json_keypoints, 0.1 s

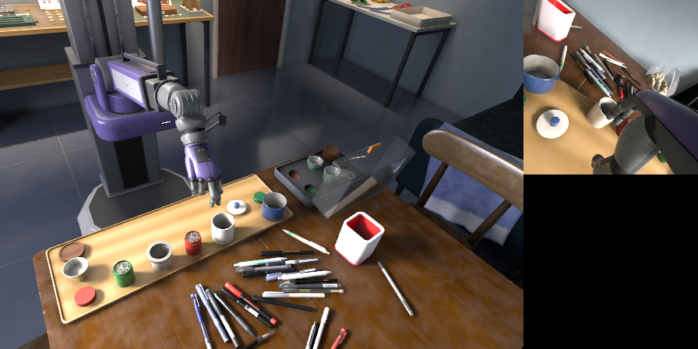R 666 48 96, 0 0 -100, 100 -9 0, 57, tips 15 12 122, 24 83 123, 7 84 123, -8 31 78, -18 32 70. Base. Camera 1216 -217 682, -61 47 -64, 54 84 10
{"arm": {"points": [665.9, 47.7, 216.0, 627.4, 51.7, 96.0, 704.1, 44.5, 96.0], "thumb": [14.5, 11.5, 121.8], "index": [23.5, 83.4, 123.0], "middle": [6.5, 83.7, 122.7], "ring": [-8.3, 31.2, 78.2], "little": [-18.4, 32.1, 70.1]}, "base": [0.0, 0.0, 0.000]}

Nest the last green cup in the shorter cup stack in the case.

{"arm": {"points": [670.6, -14.9, 216.5, 632.3, -11.1, 96.5, 708.8, -18.8, 96.5], "thumb": [14.7, 11.7, 121.7], "index": [23.4, 82.9, 123.0], "middle": [6.5, 83.9, 122.7], "ring": [-8.4, 31.2, 77.7], "little": [-18.2, 32.3, 70.3]}, "base": [-0.1, 0.1, 0.000]}
